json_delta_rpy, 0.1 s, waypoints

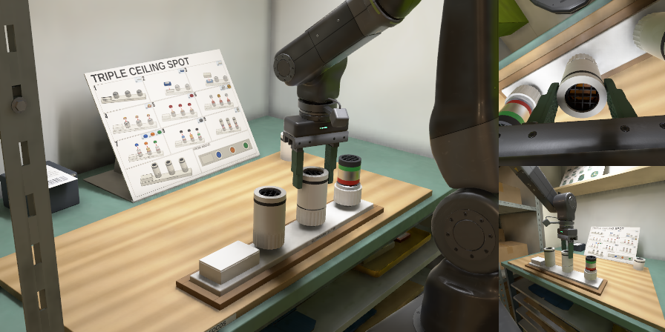R 416 -36 134, 0 0 -100, 32 95 0, 55. Base. Camera -293 792 574, 68 -64 -36, -68 -73 1

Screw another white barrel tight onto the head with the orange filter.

{"arm": {"position": {"x": 0.1, "y": -0.6, "z": 0.5}, "rotation": {"roll": 0.0, "pitch": 0.0, "yaw": -26.5}, "grip": 0.47}, "base": {"forward": -0.2, "left": 0.0, "turn_left": 0.0}}
